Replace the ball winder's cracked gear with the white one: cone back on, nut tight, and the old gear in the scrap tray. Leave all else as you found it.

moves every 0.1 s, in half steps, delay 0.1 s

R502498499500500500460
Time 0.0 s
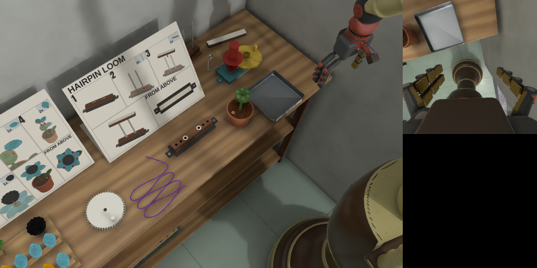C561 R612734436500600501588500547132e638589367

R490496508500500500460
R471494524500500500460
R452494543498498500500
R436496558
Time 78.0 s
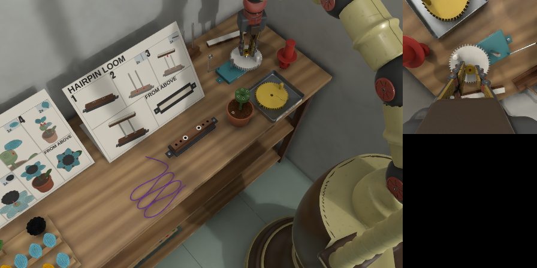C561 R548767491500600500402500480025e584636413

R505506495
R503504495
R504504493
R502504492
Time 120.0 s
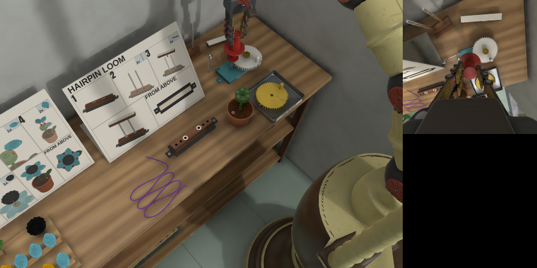C561 R534734479500600500592500540033e582615397

R500506498
R502506499
R502508499
R502508499
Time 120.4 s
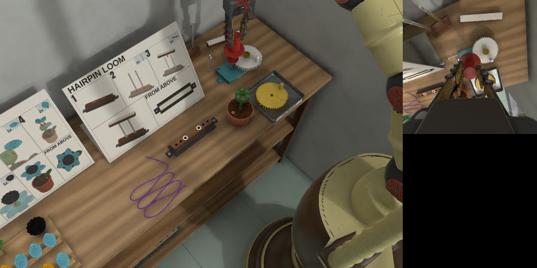C561 R534736479500600500592500540033e582616398

R502506499
R502506499
R502508499
R502508499
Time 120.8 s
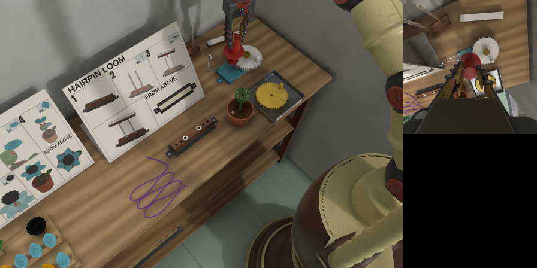C561 R534739479500600500592500540033e581617399

R502508499
R502506499
R502506499
R502506499
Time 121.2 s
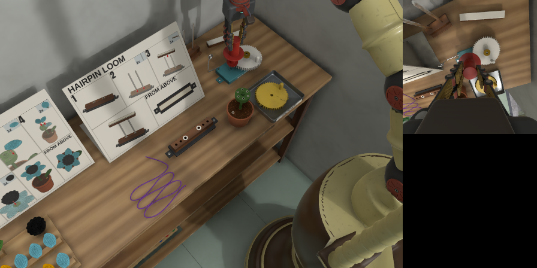C561 R534741479500600500592499540033e581618399

R502508499
R502508499
R502506499
R502506499
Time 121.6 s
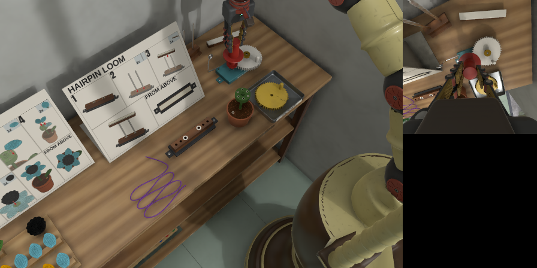C561 R534744479500600500592500540033e580620400

R502506499
R502508499
R502508499
R502508499
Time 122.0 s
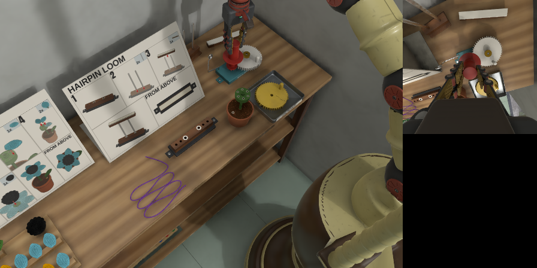C561 R534746479500600500592500540033e580620400

R502504499500500500525
hold
hold
R504496499500500502500
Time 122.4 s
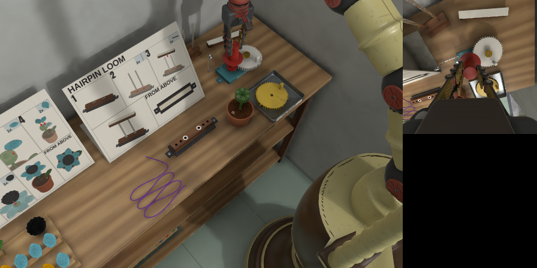C561 R534747479501600500592499540035e580621401

hold
hold
hold
hold
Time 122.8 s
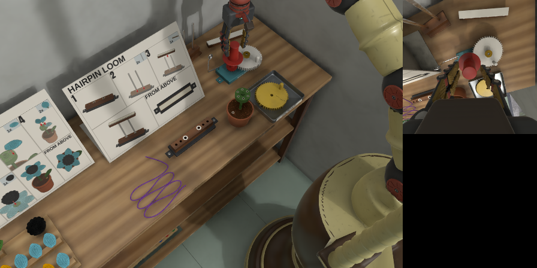C561 R534747479500600500592500540058e580621401

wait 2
R502468499
R503438497500500500540
R506408491500500500540
R516398479500500500540
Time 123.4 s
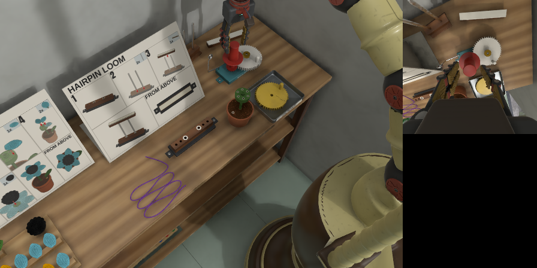C561 R534739478500600500592500540058e582616397

R523396469500500500540
R527400457498500500540
R532416448498500500540
R535434445498500500540
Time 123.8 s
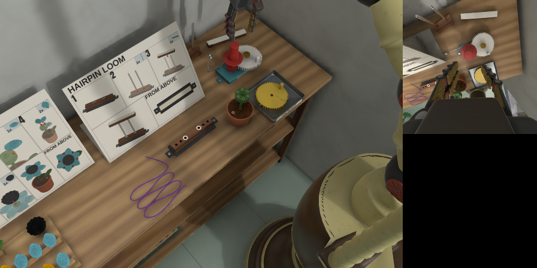C561 R538718471500600501592500540068e589602386

R531474452498500500540
R524508465498500500540
R516536479498500500540
R508540492498500500534
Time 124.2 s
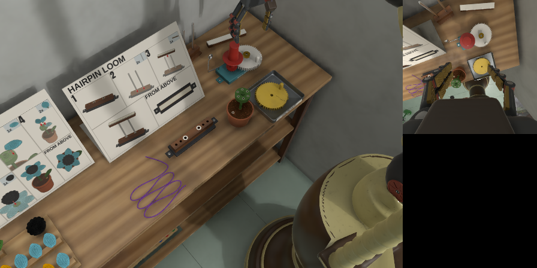C561 R544715462500600500592500540103e592598381

R505526495
hold
hold
hold
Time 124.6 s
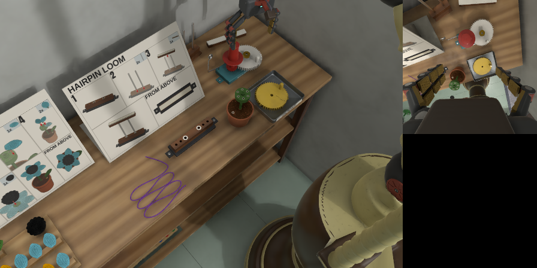C561 R544720462500600500592500540132e592599382

hold
hold
hold
hold
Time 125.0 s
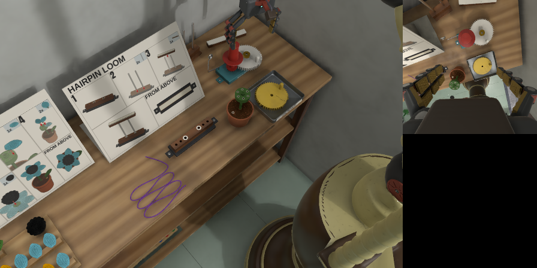C561 R544720461500600500592500540132e592599382

hold
hold
hold
hold
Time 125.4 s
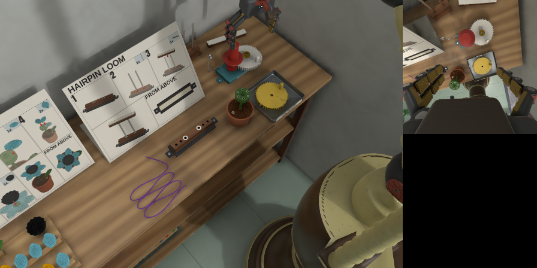C561 R544720461500600500592500540132e592599381

hold
hold
hold
hold
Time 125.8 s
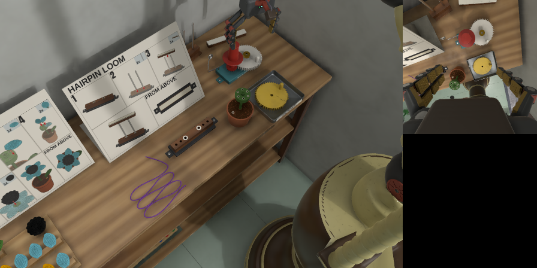C561 R544720461500600500592500540132e592599381

done
